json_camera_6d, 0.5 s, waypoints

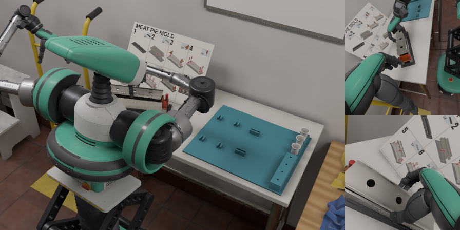R -168 -114 1739, 0 78 62, 17 -61 77, 53, tips 15 5 125, 23 73 125, 6 73 126, -10 43 56, -22 42 51. L -496 -228 1662, 0 91 42, -100 2 -5, 96, tips 15 12 123, 21 -106 124, 4 -106 125, -13 -107 122, -28 -104 102. Base. Camera 1105, 2 -78 -63
{"right": {"position": [-0.168, -0.114, 1.739], "rotation": [-0.985, -0.110, 0.131, 0.171, -0.611, 0.773], "gripper": 0.053, "thumb": [0.015, 0.005, 0.125], "index": [0.023, 0.073, 0.125], "middle": [0.006, 0.073, 0.126], "ring": [-0.010, 0.043, 0.056], "little": [-0.022, 0.042, 0.051]}, "left": {"position": [-0.496, -0.228, 1.662], "rotation": [0.058, 0.421, -0.905, -0.998, 0.021, -0.054], "gripper": 0.096, "thumb": [0.015, 0.012, 0.123], "index": [0.021, -0.106, 0.124], "middle": [0.004, -0.106, 0.125], "ring": [-0.013, -0.107, 0.122], "little": [-0.028, -0.104, 0.102]}, "base": [0.000, 0.000, 0.000]}

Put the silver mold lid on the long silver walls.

{"right": {"position": [-0.165, -0.110, 1.740], "rotation": [-0.987, -0.103, 0.124, 0.161, -0.606, 0.779], "gripper": 0.039, "thumb": [0.016, 0.021, 0.124], "index": [0.023, 0.066, 0.124], "middle": [0.006, 0.066, 0.123], "ring": [-0.010, 0.043, 0.056], "little": [-0.021, 0.041, 0.052]}, "left": {"position": [-0.497, -0.228, 1.662], "rotation": [0.058, 0.421, -0.905, -0.998, 0.021, -0.054], "gripper": 0.096, "thumb": [0.015, 0.012, 0.123], "index": [0.021, -0.106, 0.124], "middle": [0.004, -0.106, 0.125], "ring": [-0.013, -0.107, 0.122], "little": [-0.028, -0.104, 0.102]}, "base": [0.000, 0.000, 0.000]}
